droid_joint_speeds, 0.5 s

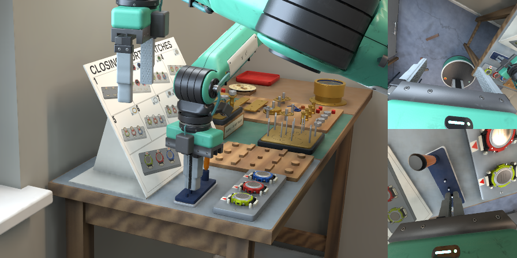R joints 99 23 -113 96 -84 70 2, 587 -72 36, 0 0 -100, -92 39 0, 6. L joints 117 37 -101 86 -69 97 -132, 629 217 309, 0 0 -100, 0 -100 0, 110. Torso joints 580. Base. Camera 373 1141 545, 17 -94 -30, -98 -19 4

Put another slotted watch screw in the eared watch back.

[-0.01, 0.00, 0.00, -0.01, -0.01, -0.01, 0.00, 0.98, 0.00, 0.00, 0.00, 0.00, 0.00, 0.00, 0.00, 0.00, 0.000, 0.000, 0.000, 0.000]
